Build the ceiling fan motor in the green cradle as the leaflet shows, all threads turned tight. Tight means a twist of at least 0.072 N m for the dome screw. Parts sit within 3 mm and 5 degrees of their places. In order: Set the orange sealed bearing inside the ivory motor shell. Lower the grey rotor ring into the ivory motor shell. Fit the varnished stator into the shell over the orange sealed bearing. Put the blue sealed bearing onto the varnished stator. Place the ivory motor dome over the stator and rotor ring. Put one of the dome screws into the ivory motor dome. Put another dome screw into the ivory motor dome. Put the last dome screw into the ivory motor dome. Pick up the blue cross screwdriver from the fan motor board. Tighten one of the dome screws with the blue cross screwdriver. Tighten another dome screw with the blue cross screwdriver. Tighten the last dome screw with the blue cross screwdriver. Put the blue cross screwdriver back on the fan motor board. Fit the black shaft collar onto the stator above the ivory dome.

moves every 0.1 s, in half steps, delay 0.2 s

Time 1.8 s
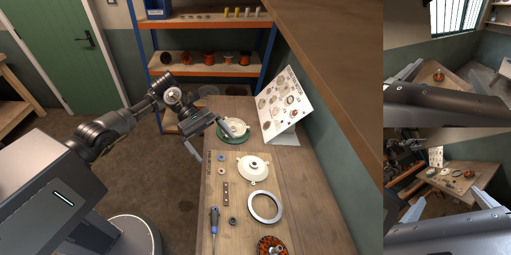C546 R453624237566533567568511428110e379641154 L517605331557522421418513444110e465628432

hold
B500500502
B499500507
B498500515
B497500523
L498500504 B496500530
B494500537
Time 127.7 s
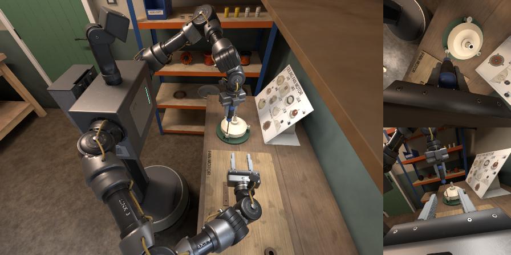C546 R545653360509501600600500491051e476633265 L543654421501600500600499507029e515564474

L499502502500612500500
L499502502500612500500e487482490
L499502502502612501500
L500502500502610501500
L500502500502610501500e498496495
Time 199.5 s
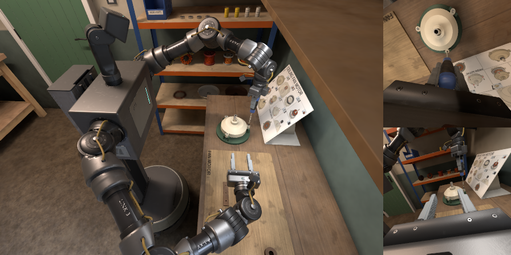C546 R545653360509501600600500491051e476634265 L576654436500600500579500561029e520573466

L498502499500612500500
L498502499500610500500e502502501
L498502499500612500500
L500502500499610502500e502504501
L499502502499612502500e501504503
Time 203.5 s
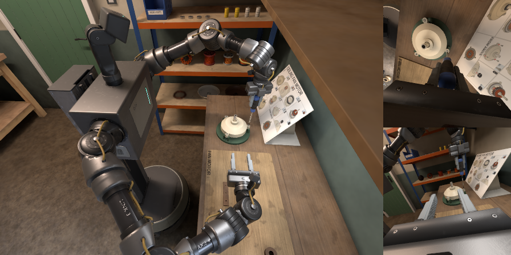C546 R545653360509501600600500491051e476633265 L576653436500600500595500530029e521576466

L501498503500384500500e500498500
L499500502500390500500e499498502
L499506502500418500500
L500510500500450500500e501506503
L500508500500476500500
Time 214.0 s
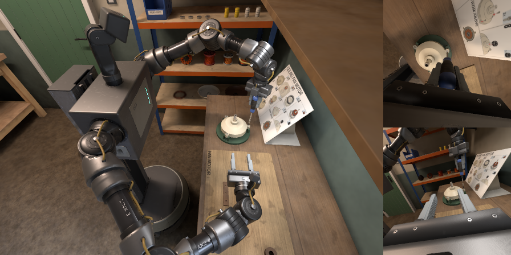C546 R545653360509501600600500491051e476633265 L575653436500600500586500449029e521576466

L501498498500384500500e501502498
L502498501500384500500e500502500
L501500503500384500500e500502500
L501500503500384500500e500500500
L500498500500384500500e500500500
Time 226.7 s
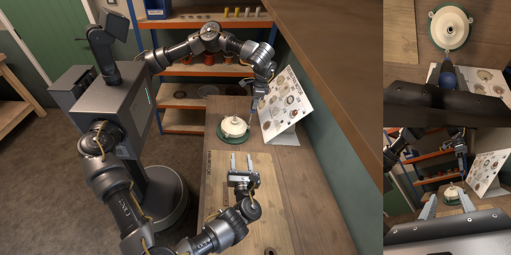C546 R545653360509501600600500491051e476633265 L576655436500600500523500597029e522577467

L498504499500612500500
L498504499500610500500e499496497
L498502499500612500500e503504499
L498502499500610500500
L498504499500610500500e503504499
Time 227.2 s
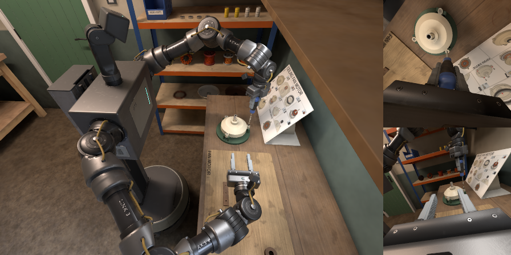C546 R545653360509501600600500491051e476634265 L576655436500600500594500535029e520574466

L498504499500610500500
L500502500499612502500e502504501
L500504500499612502500e502504501
L499504502500612500500e503504503
L497502501500610500500e502504505
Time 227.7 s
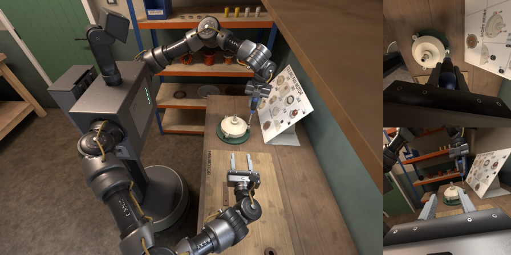C546 R545653360509501600600500491051e476633265 L576655436500600500579500439029e520574466

L499502502500612500500
L499502502499612502500e500500500
L499504502499612502500e502504501
L499502502500610500500e502502501
L499502502500612500500e504504502
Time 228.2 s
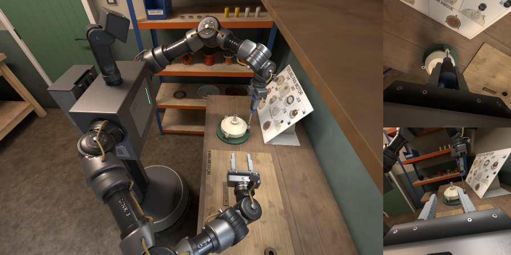C546 R545653360509501600600500491051e476634265 L575655436500600500492500400029e520573467

L501504503499612502500
L501504503499612502500e501502498
L500504500500612500500e502504501
L500500500500484500500e500498500
hold
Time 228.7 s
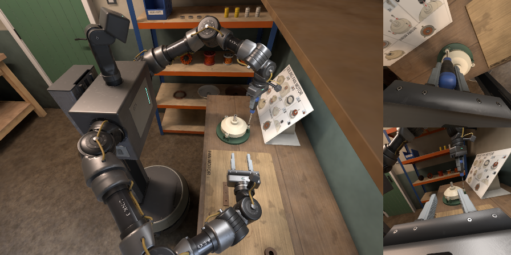C546 R545653360509501600600500491051e476634265 L576655436500600500412500452029e520573467

hold
hold
hold
L500500500500500500500
L500500500500504500500
L500498500500510500500e502506501
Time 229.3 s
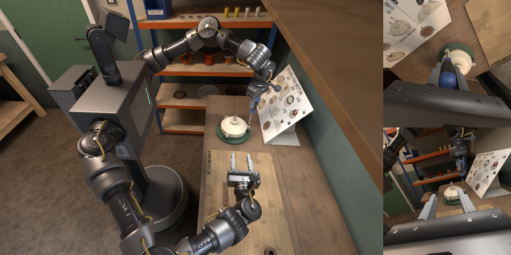C546 R545653360509501600600500491051e476633265 L576655436500600500421500439029e520573467

L500496500500514500500e502506501
L500488500500510500500
L498474495
L493456477498496499500
L485444454495486502500
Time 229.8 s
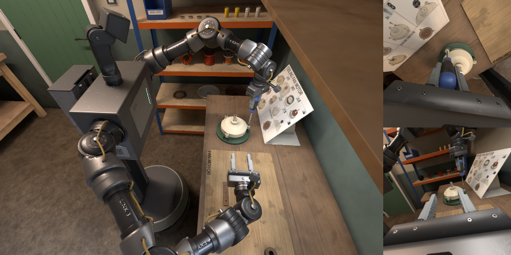C546 R545653360509501600600500491051e476634265 L576653436500600500416500445029e519572466

L476446429482470505500
L467462411465454511500
L451488407446444518500
L440508408432440527500
R500498509 L433522414429442532500
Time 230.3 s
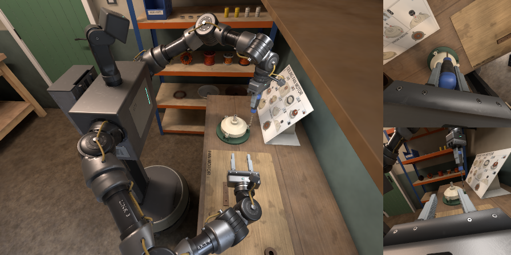C546 R545653360509500600600500491051e476634265 L570642419497598482433485427029e519572472

R502500516 L431526418435448535500
R503500534 L431526413447456536500
R504500556 L439522415461464533500
R505500574 L454514430478474525500
R506500581 L470506454490484518500
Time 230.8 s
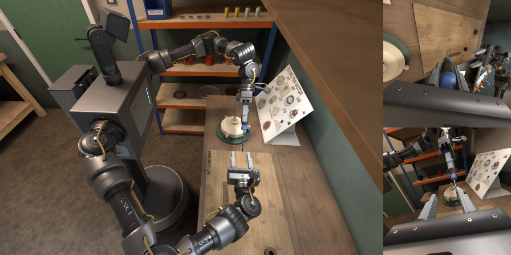C546 R545653366509501600600500491051e480635268 L553648397493574433480433428029e525603497

R505500574 L484500476
R504500561
R503500538
R501498522500502500460
R500498509500500500460
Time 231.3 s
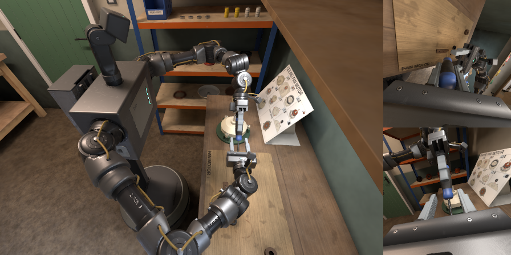C546 R547653383509501600600500491051e488637276 L548649389492569428495427432029e526607495

R501500503500500500460
R500500500500500500464
hold
hold
hold
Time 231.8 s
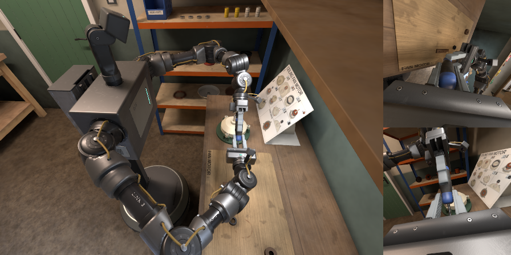C546 R547653385509501600600500491027e488638276 L547649389492569428495427432029e526607495

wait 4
L500500500498498499527
hold
hold
L500500500500500500500
hold
hold
L500492509
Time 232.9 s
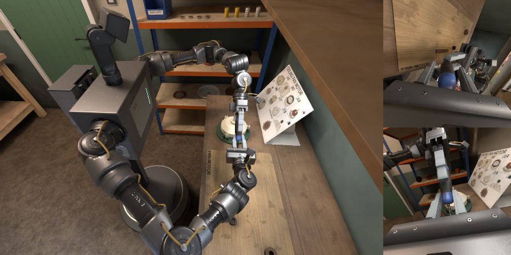C546 R547653385509501600600500491027e488638276 L548650389492568427495427432056e526607495

L501478522
R500498496 L503460543
R498498488 L505442563
R495500467 L508438582502500494500e471454562
R488504438 L512452597506500487500
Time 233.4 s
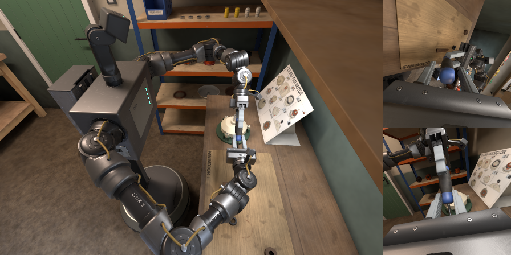C546 R547653385509501600600500491027e488637276 L548644395492568427495427432056e523603502

R481512413496500500500 L514472604509500480500
R471522400487500501500 L516486608514500473500
R466532398480500502500 L519496606515502470500
R461540400475500502500 L519500602514502467500
R458542401471500502500e445450456 L519502598515500465500
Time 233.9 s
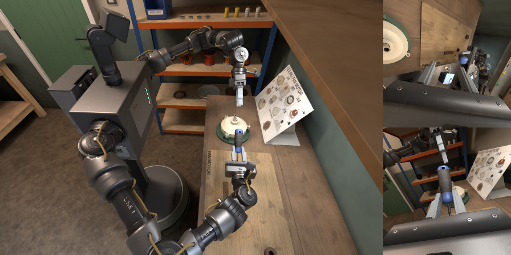C546 R542657365510507599600500490027e475632264 L552635420504574433483434427056e513595520

R457544403468498504500e446446463 L517504590517500466500
R455548402466498503500e453448468 L516504588517500466500
R455550402466500503500 L517506586515500465500
R455552402465500505500 L519504587515500465500e448504554
R455554402465500505500 L516504588515500465500
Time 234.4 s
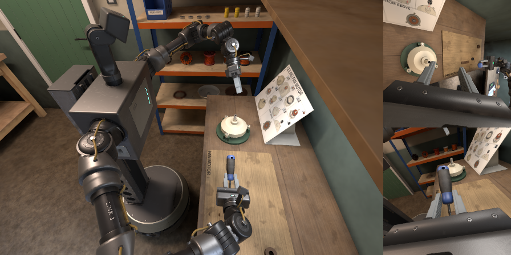C546 R532668340510533594600499490027e461620255 L557636445528577443465453419056e501595535

R456556405468500504500 L516504588515500465500
R458560405470500504500 L519506591515500465500
R461564413474498504500 L519506596515500465500
R467568427480498502500 L519506602515500465500
R477566447485500500500 L518506604515500470500
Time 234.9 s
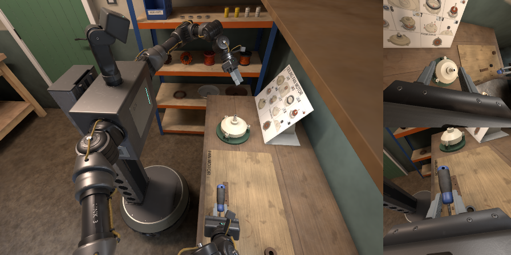C546 R520683315509557582599500489027e452616251 L561637468551572453453477415056e486600549

R488558473491500500500 L517504597511500474500
R495544491 L512504577509500480500
R499528497 L508502552506500487500
R500514500 L503500528
R500506500 L502500510
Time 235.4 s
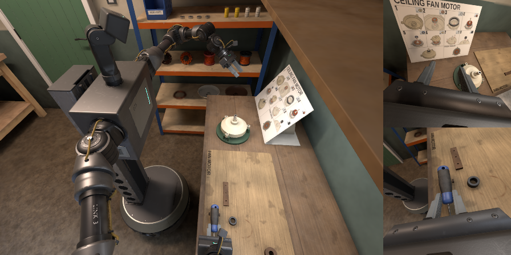C546 R516697306508564576600500490027e453619251 L565638491567562460450498413056e471607557

hold
L500500500
hold
R500498500
hold
R500498500
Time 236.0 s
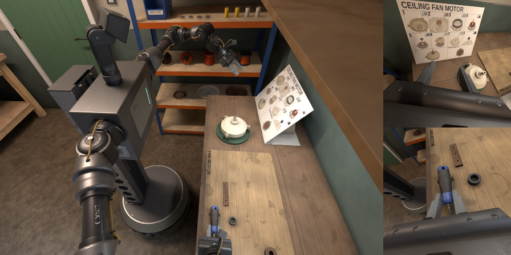C546 R516698306508564576599500490027e453619251 L566638494568562460450499413056e471607558

hold
R500498500
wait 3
R500502500
R500506500
R500510500
R500510500
R500508500
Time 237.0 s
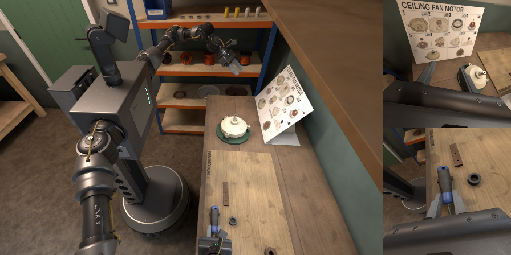C546 R516699306508564576600500490027e453619251 L566638494568562460450499413056e471607558

hold
R500500500
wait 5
R500500500500500500524
hold
hold
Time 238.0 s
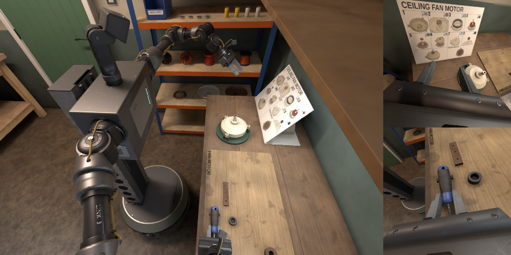C546 R516700306508564576599500490027e454620251 L566638494568562460450499413056e471607558

hold
hold
hold
R499484497
R501468494500502500500
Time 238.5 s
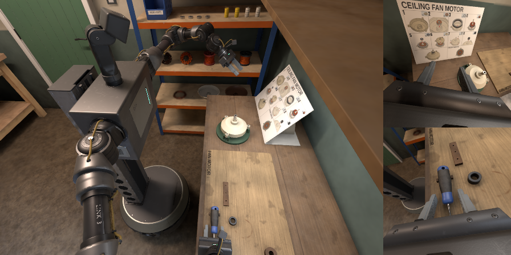C546 R516700306508564576599500490051e454620251 L566638494568562460450499413056e471607558

R506452496499514502500
R511446500498528504500
R519456506498544504500
R523474512496554505500
R527486514496560505500
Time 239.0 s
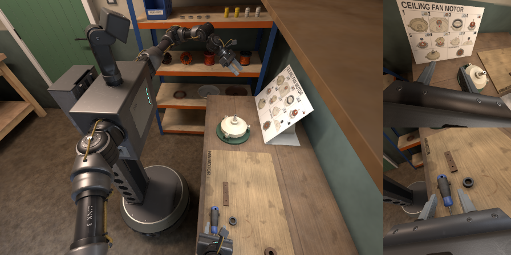C546 R519690305520565573596501472051e445617249 L566638494568562460450499413056e471607558

R528492512498562506500
R526496511498562506500
R524500510496562505500
R523500508496562505500
R521502507496562505500
